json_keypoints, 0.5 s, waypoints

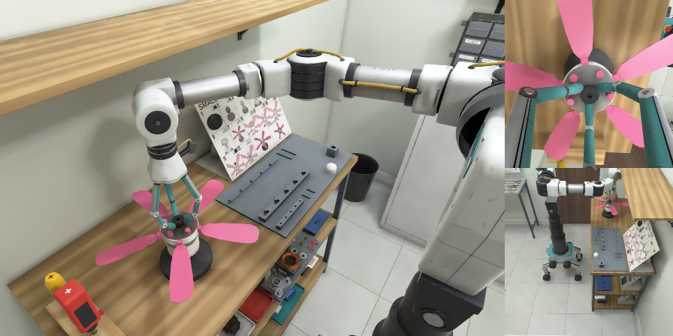R 562 151 967, -1 0 -100, -90 45 1, 25, tips 0 -17 199, 16 10 199, -17 11 199. Base. Camera 95 470 1544, 47 -63 -61, -80 -60 0
{"arm": {"points": [563.1, 151.6, 1087.0, 582.3, 141.4, 966.8, 542.1, 161.4, 967.1], "thumb": [0.0, -16.9, 199.1], "index": [15.9, 10.3, 199.1], "middle": [-17.3, 11.0, 199.1]}, "base": [0.0, 0.0, 0.000]}

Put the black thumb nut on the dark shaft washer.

{"arm": {"points": [560.0, 150.5, 1085.9, 557.5, 135.8, 965.9, 560.7, 165.4, 965.9], "thumb": [0.0, -10.3, 197.7], "index": [0.4, 6.0, 194.2], "middle": [-2.6, 3.4, 194.1]}}
